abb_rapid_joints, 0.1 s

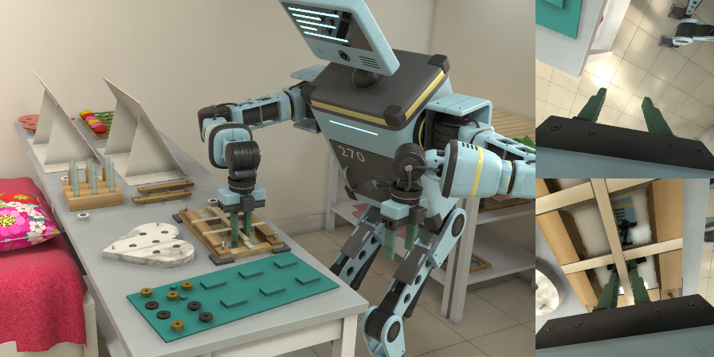R joints 116 17 -86 87 -98 92 -5, 538 -42 33, 0 -1 -100, -97 26 0, 22. L joints 118 77 -80 132 92 -94 -35, 385 335 87, 0 0 -100, -100 1 0, 62. Torso joints 306. Base. Camera 1507 1114 727, -63 -69 -34, -75 67 3
T_ROB_R: MoveAbsJ [115.6,16.5,-85.7,86.9,-97.8,92.3,-4.9], vmax, fine, tool0;
T_ROB_R: g_MoveTo 21.8;
T_ROB_L: MoveAbsJ [117.6,76.8,-80.2,131.9,91.8,-93.7,-35.4], vmax, fine, tool0;
T_ROB_L: g_MoveTo 61.8;
Set_torso [305.7];
Set_base [0.0,0.0,0.0];

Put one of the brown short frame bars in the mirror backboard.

T_ROB_R: MoveAbsJ [116.0,16.5,-85.4,87.0,-97.5,92.8,-4.8], vmax, fine, tool0;
T_ROB_L: g_MoveTo 61.3;
Set_base [0.1,-0.1,0.0];
